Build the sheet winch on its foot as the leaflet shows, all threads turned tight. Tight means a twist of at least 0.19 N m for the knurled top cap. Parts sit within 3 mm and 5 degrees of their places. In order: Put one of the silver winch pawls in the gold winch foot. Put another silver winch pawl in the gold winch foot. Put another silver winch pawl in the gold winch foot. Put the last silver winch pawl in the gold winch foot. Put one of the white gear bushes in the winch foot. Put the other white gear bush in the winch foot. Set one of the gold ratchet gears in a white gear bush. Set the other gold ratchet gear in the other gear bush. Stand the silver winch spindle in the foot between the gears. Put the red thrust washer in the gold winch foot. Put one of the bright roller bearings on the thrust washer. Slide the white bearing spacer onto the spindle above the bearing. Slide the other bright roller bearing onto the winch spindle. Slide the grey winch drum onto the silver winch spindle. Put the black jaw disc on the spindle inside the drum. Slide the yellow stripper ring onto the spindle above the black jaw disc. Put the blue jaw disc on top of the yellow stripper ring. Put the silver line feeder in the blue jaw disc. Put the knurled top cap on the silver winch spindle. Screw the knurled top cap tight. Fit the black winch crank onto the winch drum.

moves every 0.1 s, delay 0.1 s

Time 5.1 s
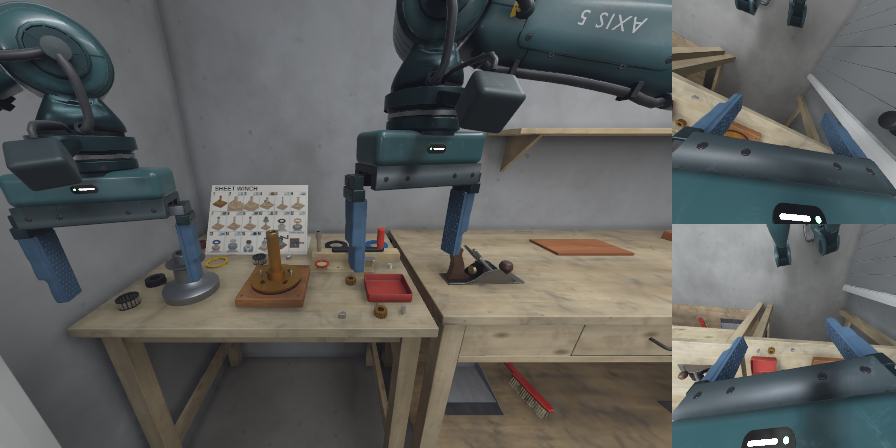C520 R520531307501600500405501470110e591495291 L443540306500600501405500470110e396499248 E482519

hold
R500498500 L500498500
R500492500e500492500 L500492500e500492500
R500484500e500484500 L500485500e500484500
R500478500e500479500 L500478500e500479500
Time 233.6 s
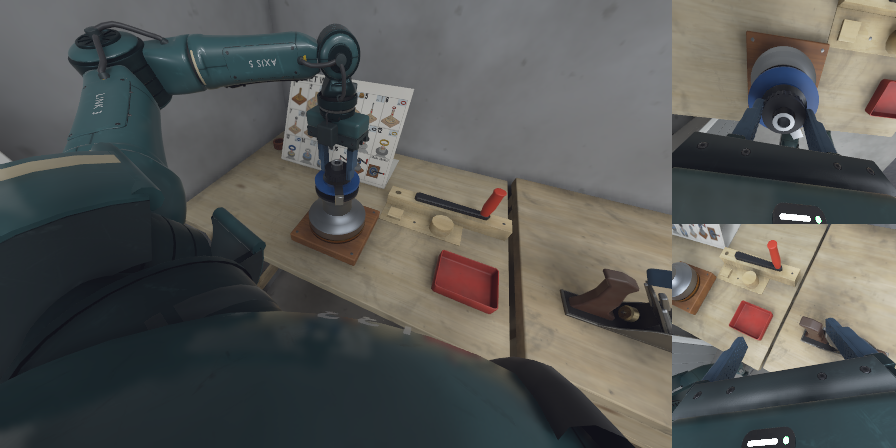C549 R615566287490576564599500516110e619519176 L502578355501600501572500431054e428525341 E541549

L499500500501552501500
L499500500501552501500
L499500500501553501500
L499500501501552500500e501500500
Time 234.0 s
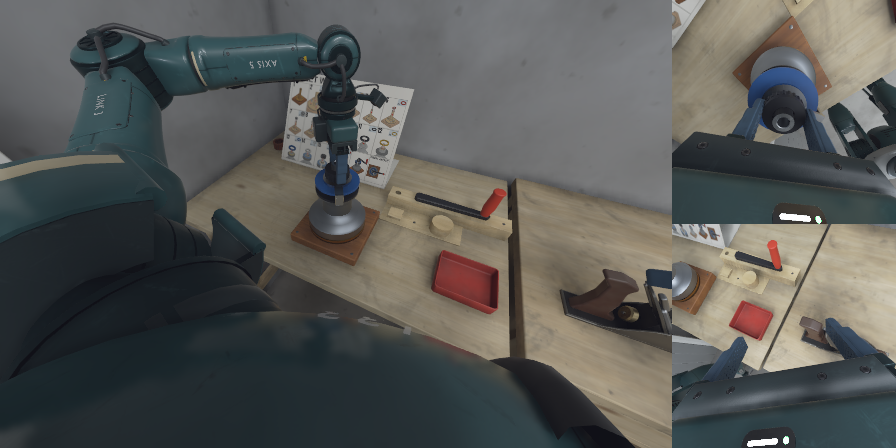C549 R615566287490576564599500516110e619519176 L502578355500600500503500400054e428526341 E541549

L499500501501552500500
L499500501501552500500
L499500501501552500500e498499499
L499500501501552500500
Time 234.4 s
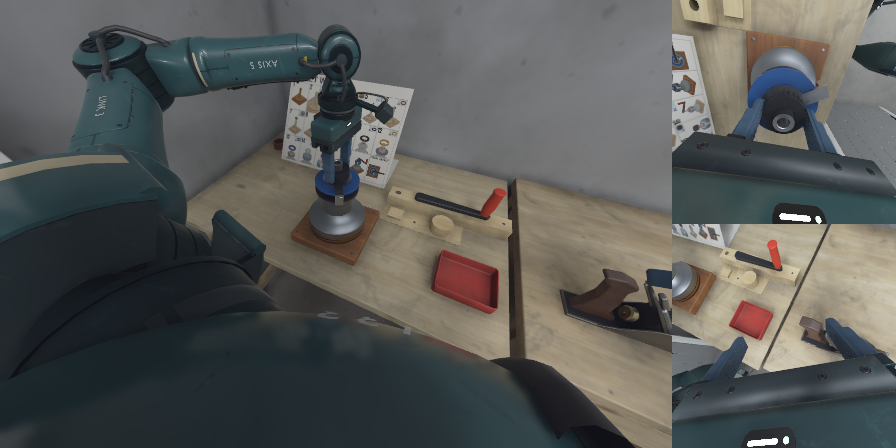C549 R615566287490576564599500516110e619519176 L502578355500600500432500427054e428526341 E541549

L499500501501553500500
L499500501501552500500
L499500501501552500500
L499500501500552500500e500500500
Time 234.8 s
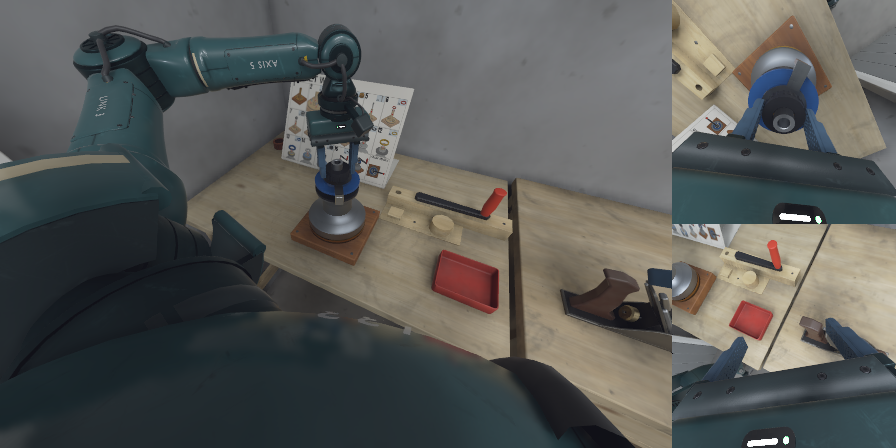C549 R615566287490576564599500516110e619519176 L502578355500600501401500486054e428527342 E541549

L499500501500552500500
L500500501500553500500
L500500501500552500500e500500500
L500500501500548500500
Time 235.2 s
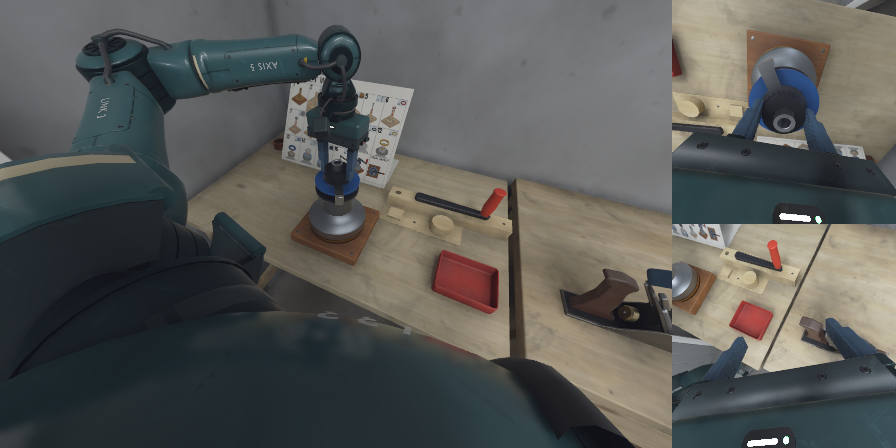C549 R615566287490576564599500516110e619519176 L502578355500600501420499560054e428528342 E541549

L500500501500530500500
L500500501500512500500
hold
hold
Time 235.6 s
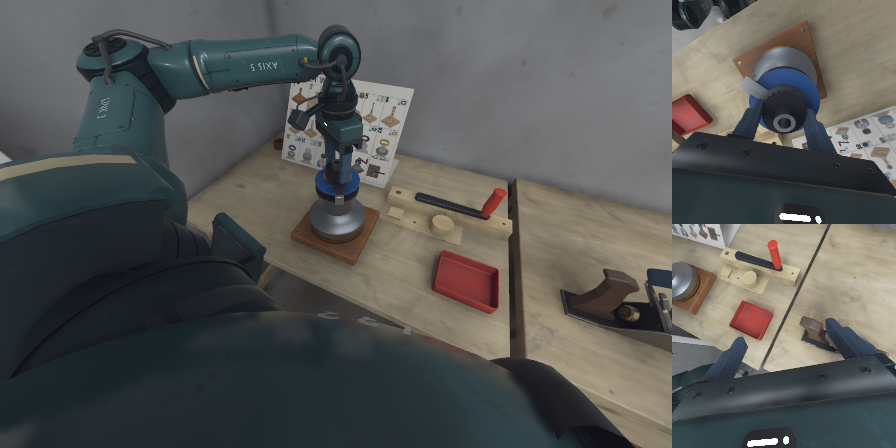C549 R615566287490576564599500516110e619519176 L502578355500600501456499590054e428528342 E541549

L500500501500499500511
hold
hold
hold
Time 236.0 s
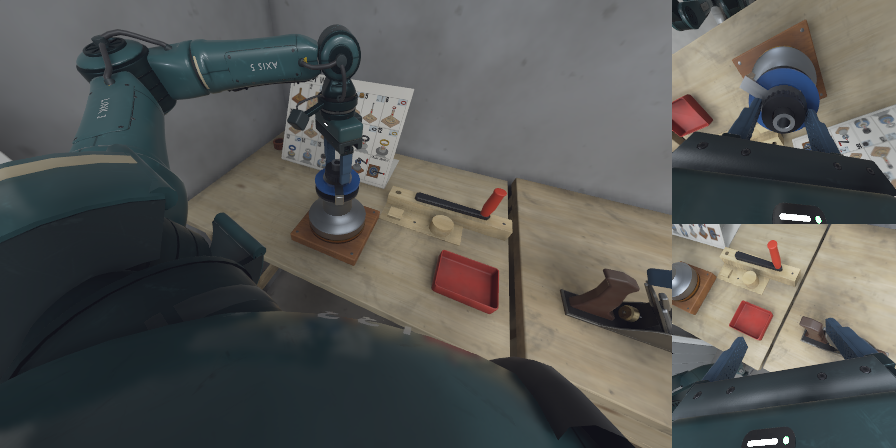C549 R615566287490576564599500516110e620519176 L502578356500600501456499590065e428528342 E541549

L500499499500497500500
L500500500500479500500
L500500500500459500500
L500500500500449500500e498497499
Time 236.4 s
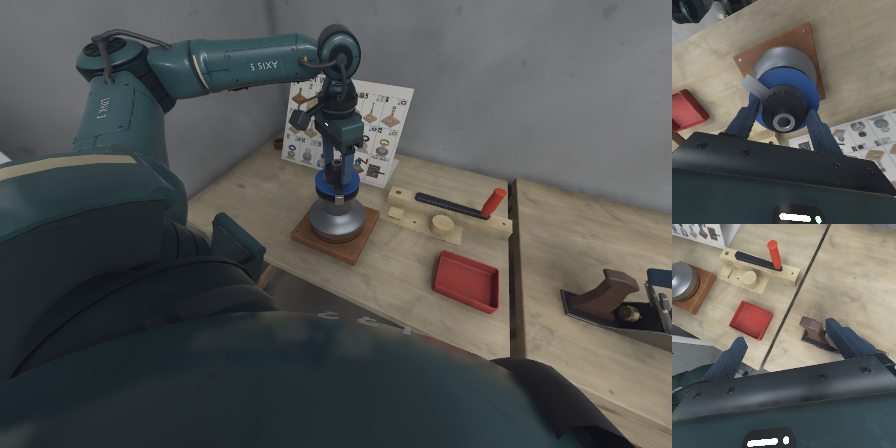C549 R615566287490576564599500516110e619519176 L502578356500600501438499578065e428528342 E541549

L500500500500447499500
L500500500500447500500
L500500500500448500500
L500500500500449500500e501498500
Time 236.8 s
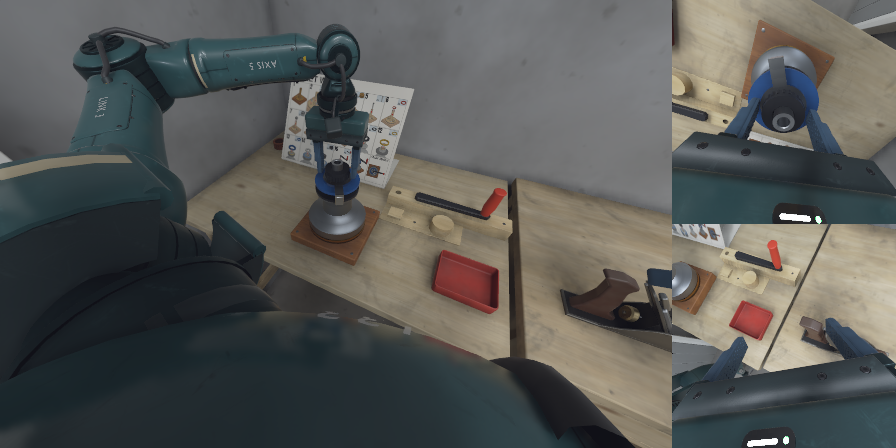C549 R615566287490576564599500516110e620519176 L501578356500600501401500511065e428527341 E541549

L500500500500448500500
L500500500500447500500
L500500500500448500500e499496499
L500500500500448500500
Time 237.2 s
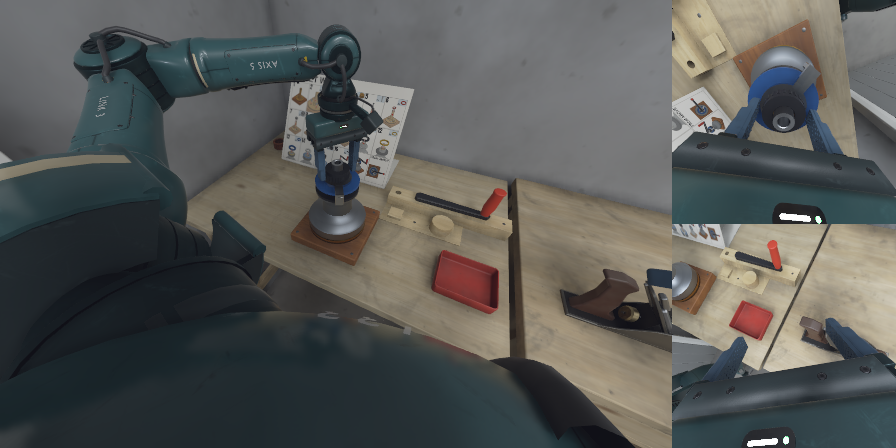C549 R615566287490576564599500516110e620519176 L502578356500600501416500446065e428527342 E541549

L501499500501448499500
L500500500501448499500
L500500500500449500500
L500500500499448500500
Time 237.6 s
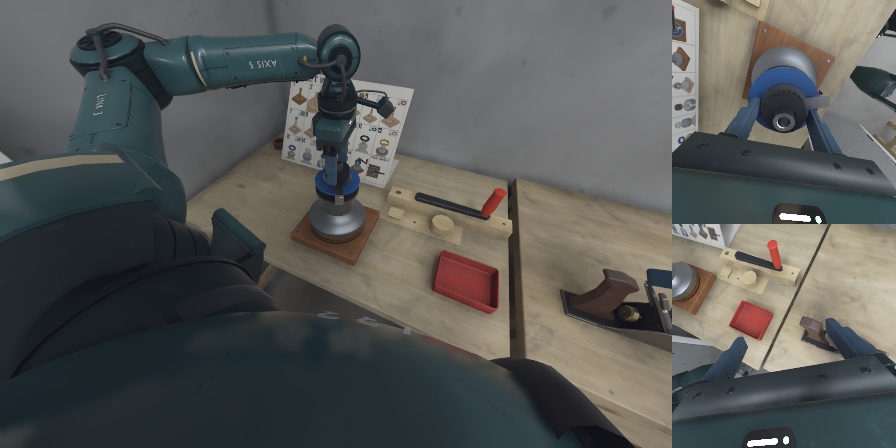C549 R615566287490576564599500516110e620519176 L502578356500600502478502402065e428526341 E541549

L500500500500448500500e499496499
L500501500500447500500
L500500500500448500500
L500500500500448500500
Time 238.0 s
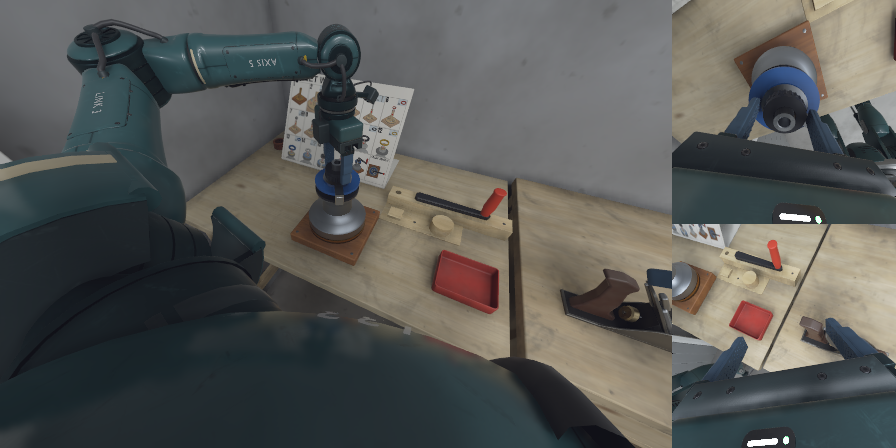C549 R615566287490576564599500516110e620519176 L502578356500600501554501416065e428525341 E541549

L500500500500448500500
L500500500500448500500e499496499
L500500500500448500500
L500499500500448500500
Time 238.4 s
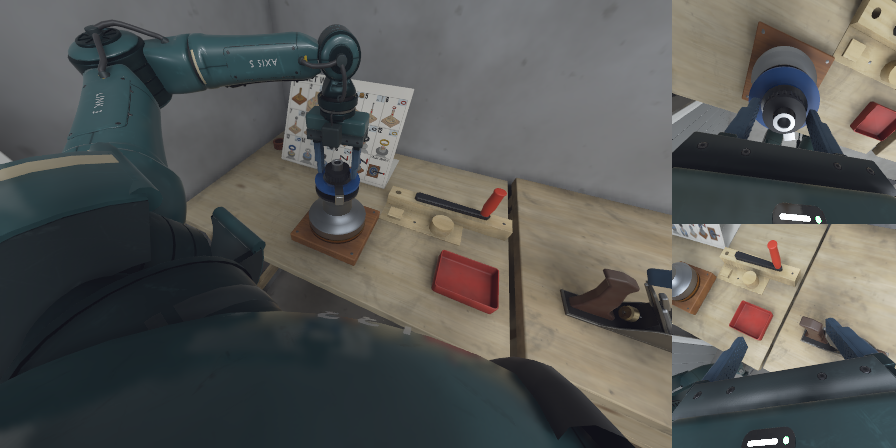C549 R615566287490576564599500516110e620519176 L502578356500600501599500488065e428524341 E541549

L500500500500448500500
L500500500500448500500
L500500500500448500500e498497499
L500500500500448500500
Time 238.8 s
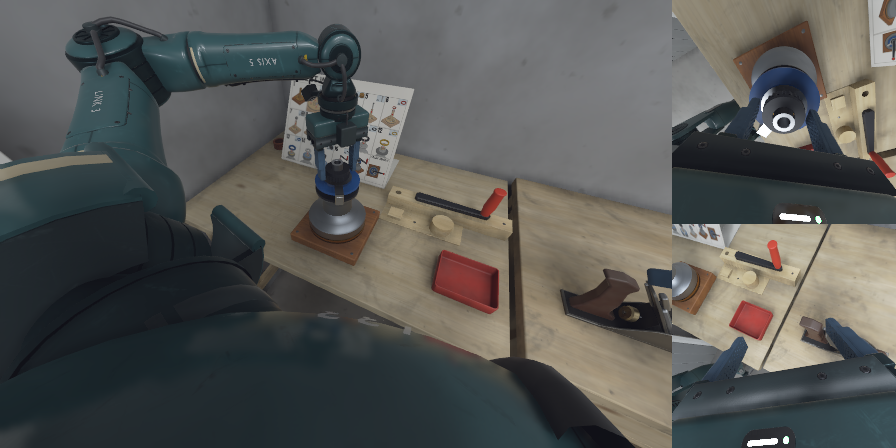C549 R615566287490576564599500516110e620519176 L502578356500600501579499561065e428524341 E541549

L500500500500451500500
L500500500500470500500
L500500500500489500500
hold
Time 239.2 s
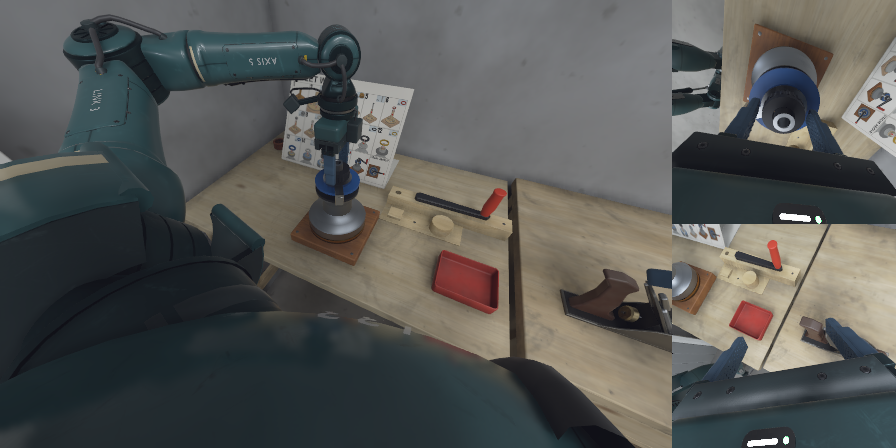C549 R615566287490576564599500516110e619519176 L502578356500600501535499593065e428524341 E541549

L500500500500501500460
L500500500500501500460
L500500500500500500460
L500500500500500500460
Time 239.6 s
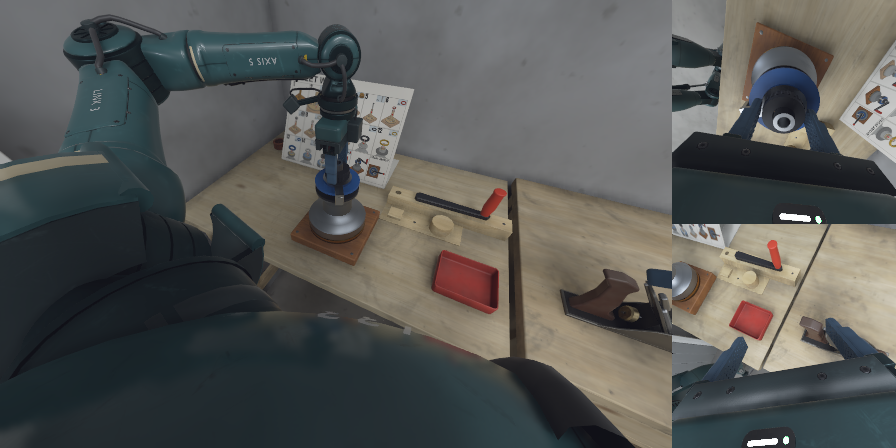C549 R615566287490576564599500516110e620519176 L502578355500600501534499594055e428524341 E541549

L500500500500504500490
L500500500500522500490
L500500500500541500490e498498499
L500500500500549500500
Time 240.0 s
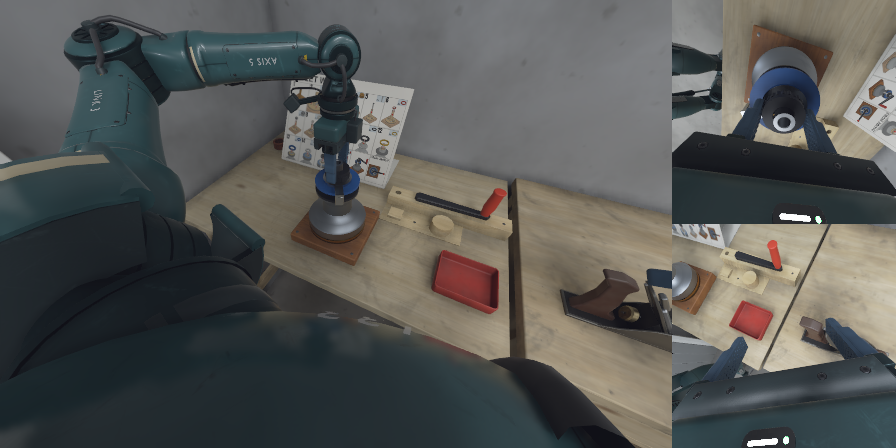C549 R615566287490576564599500516110e620519176 L502578355500600501547499588054e428524341 E541549

L500500500500552500500
L500500500500553500500
L500500500500552500500
L500500500500552500500e500500500
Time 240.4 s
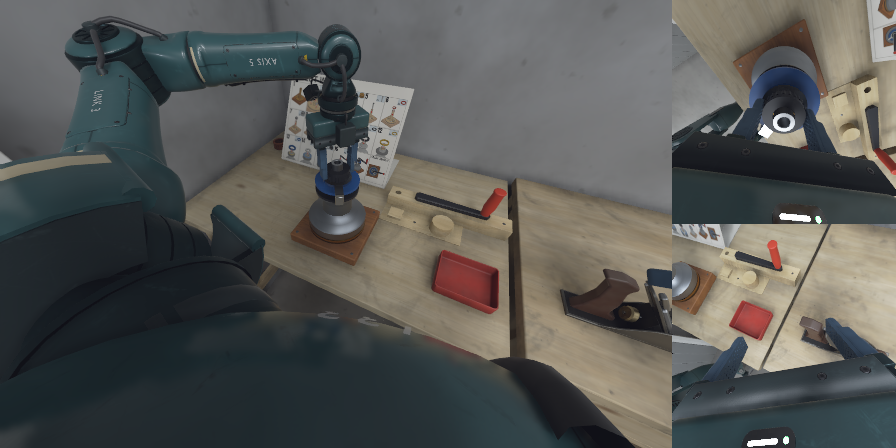C549 R615566287490576564599500516110e619519176 L502578356500600501597500522054e428525341 E541549

L499500500500553500500
L499500500500552500500
L499500500500552500500
L499500500500552500500e501499500
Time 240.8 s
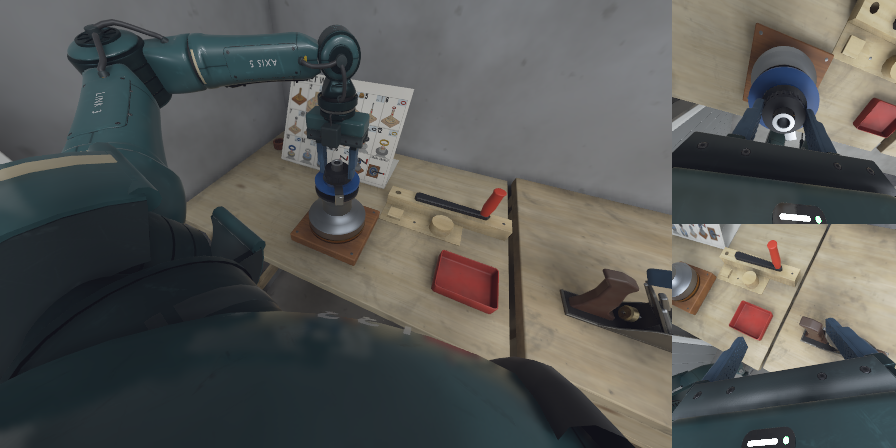C549 R615566287490576564599500516110e619519176 L502578356500600501590500455054e428525341 E541549

L499500500500552500500
L499500500500552500500
L499500500500553500500
L499500500500552500500e500501500
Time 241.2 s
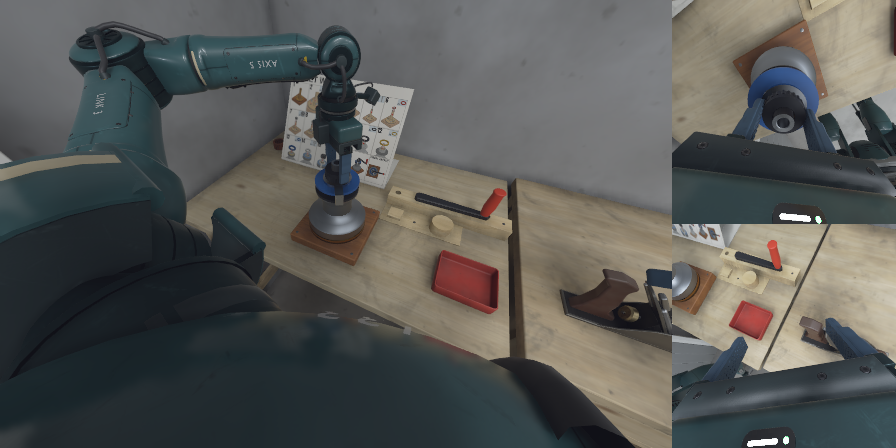C549 R615566287490576564599500516110e619519176 L502578355500600501532501405054e428526341 E541549

L499500501500552500500
L499500501500552500500
L499500501501552500500e501500500
L499500501501553500500
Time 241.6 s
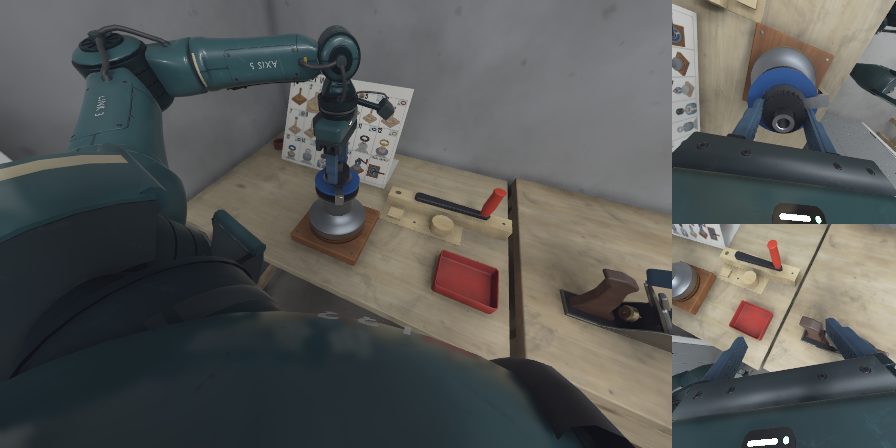C549 R615566287490576564599500516110e619519176 L502578355500600501448501415054e428526341 E541549

L499500501501552500500
L499500501501552500500
L499500501501552500500e501499500
L499500501501552500500
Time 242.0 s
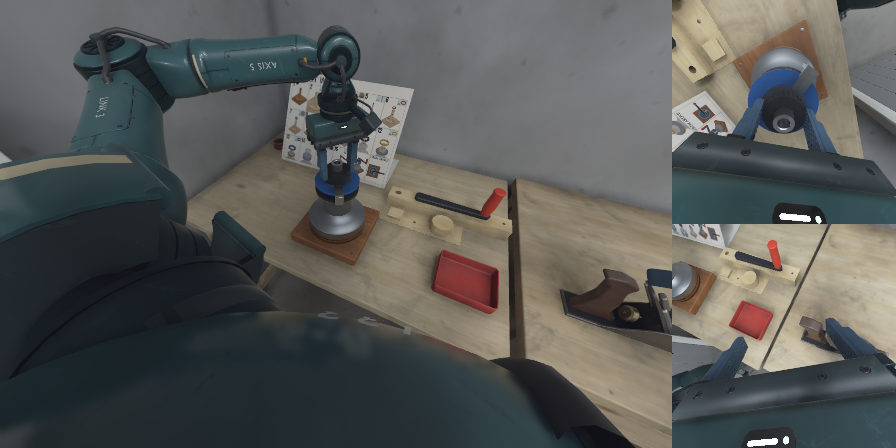C549 R615566287490576564599500516110e619519176 L502578355500600501403500476054e428527341 E541549

L499500501501553500500
L499500501501552500500
L500500501500551500500e500500500
L500500501500552500500
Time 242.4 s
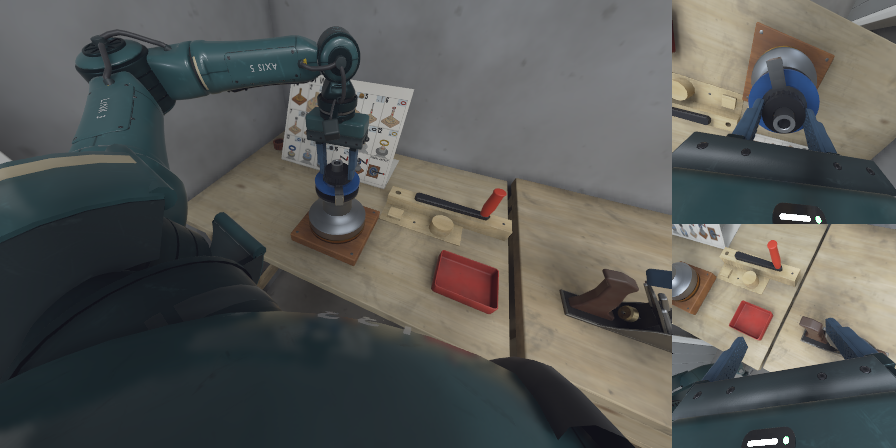C549 R615566287490576564599500516110e619519176 L502578355500600501410500543054e428528342 E541549

L500500501501549500500
L500500501501531500500
L500500501500511500500
hold
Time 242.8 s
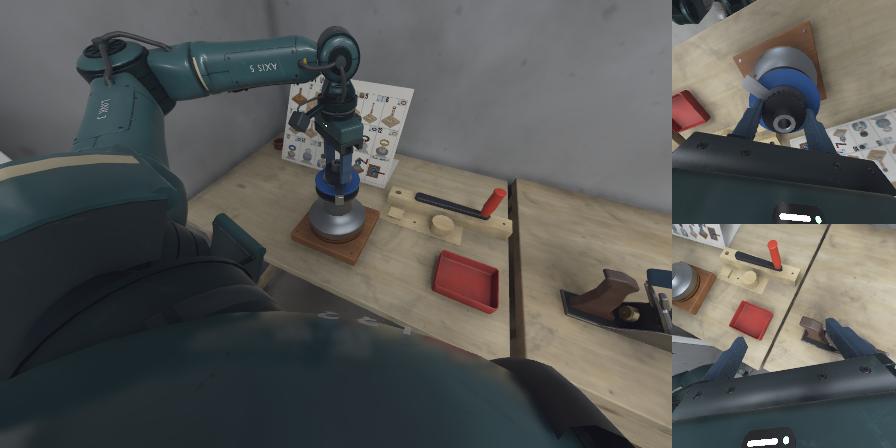C549 R615566287490576564599500516110e620519176 L502578355500600501455499589054e428528342 E541549

hold
L500500501500500500511
hold
hold
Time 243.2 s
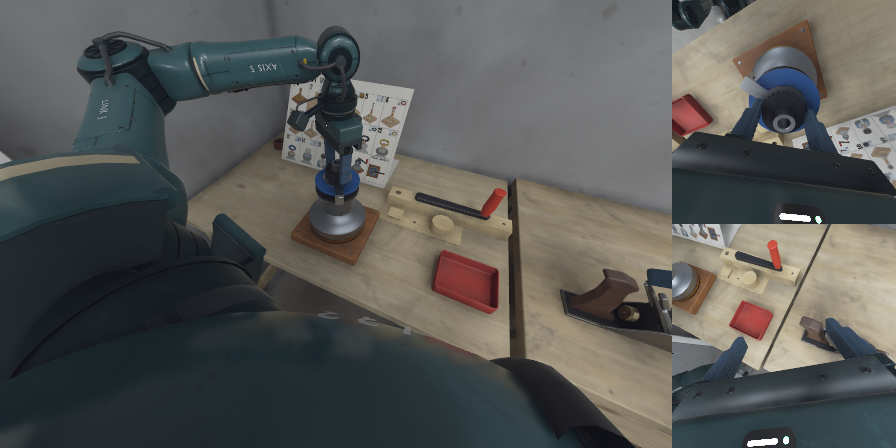C549 R615566287490576564599500516110e619519176 L502578356500600501456499590061e428528342 E541549

hold
L500500499500496500500
L500500500500478500500
L500500500500459500500e499495499
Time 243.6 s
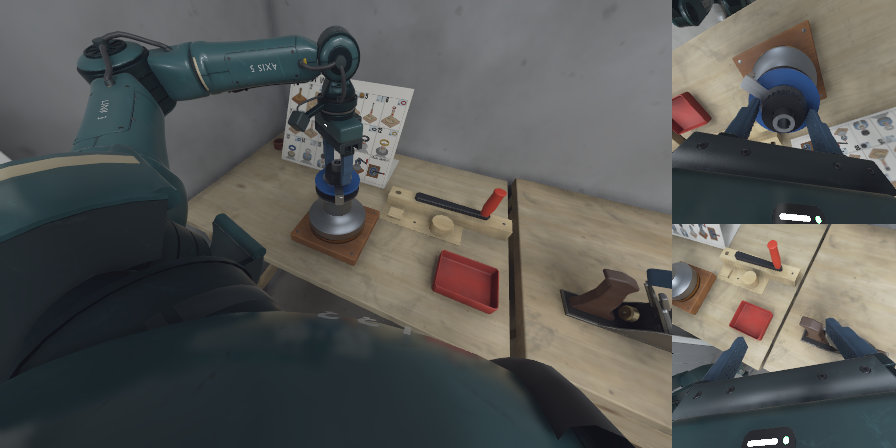C549 R615566287490576564599500516110e620519176 L502578356500600501444499583065e428528342 E541549

L500500500500450500500
L500500500500448500500
L500501500500448500500
L500500500500448500500
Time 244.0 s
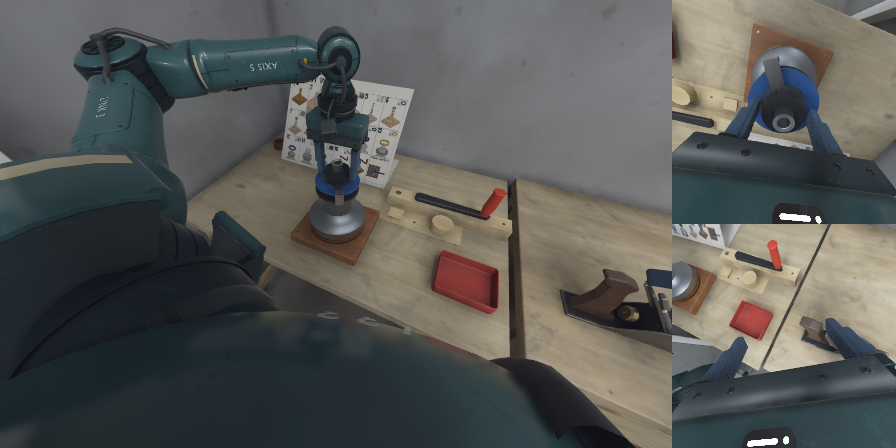C549 R615566287490576564599500516110e620519176 L501578356500600501402500520065e428527341 E541549

L500500500500448500500
L500500500500448500500e499496499
L500500500500449500500
L500499500500449499500
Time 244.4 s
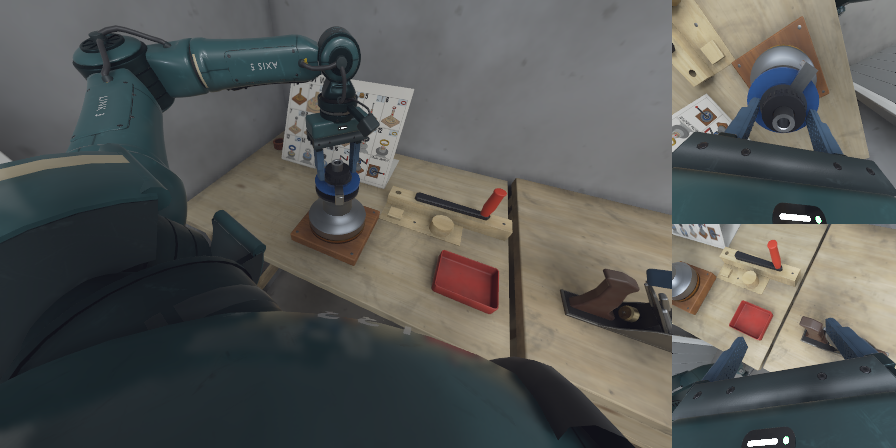C549 R615566287490576564599500516110e619519176 L502578356500600501416500446065e428526341 E541549

L500500500500448499500
L500500500500448500500
L500500500500448500500e502496500
L500500500500448500500
